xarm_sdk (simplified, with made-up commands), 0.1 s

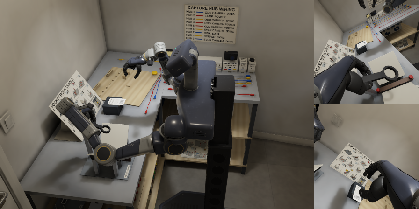R 402 -301 380, 34 0 -94, 94 1 34, 38, tips 15 20 124, 24 73 125, 7 73 125, -10 40 66, -22 39 60. L 544 20 268, -20 -1 -98, -7 100 0, 15, tips 14 -30 125, 23 -60 126, 6 -61 125, -10 -43 56, -22 -42 51. Base. Camera -48 1128 1260, 17 -79 -60, -98 -17 -5
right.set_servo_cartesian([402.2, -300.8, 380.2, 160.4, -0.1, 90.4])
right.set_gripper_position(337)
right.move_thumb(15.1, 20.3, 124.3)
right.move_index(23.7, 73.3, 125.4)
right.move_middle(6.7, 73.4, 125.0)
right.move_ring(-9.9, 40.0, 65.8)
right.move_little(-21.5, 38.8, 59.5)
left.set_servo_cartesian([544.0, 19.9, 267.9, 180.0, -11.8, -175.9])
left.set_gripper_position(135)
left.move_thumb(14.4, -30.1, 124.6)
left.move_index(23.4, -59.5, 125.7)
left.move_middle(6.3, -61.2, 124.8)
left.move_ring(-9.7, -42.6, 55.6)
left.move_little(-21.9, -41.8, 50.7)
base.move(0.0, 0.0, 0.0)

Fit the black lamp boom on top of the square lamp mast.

right.set_servo_cartesian([402.3, -301.0, 380.1, 160.4, -0.1, 90.4])
right.set_gripper_position(334)
right.move_thumb(15.2, 20.0, 124.3)
right.move_ring(-9.9, 40.1, 65.7)
right.move_little(-21.3, 38.8, 59.5)
left.set_servo_cartesian([544.6, 20.2, 270.4, 179.7, -14.4, -176.4])
left.set_gripper_position(1)
left.move_thumb(16.0, -45.2, 120.5)
left.move_index(21.9, -50.0, 122.5)
left.move_middle(6.3, -55.7, 122.2)
left.move_ring(-9.8, -42.8, 55.4)
left.move_little(-21.3, -41.0, 51.6)
base.move(0.1, 0.2, 0.0)
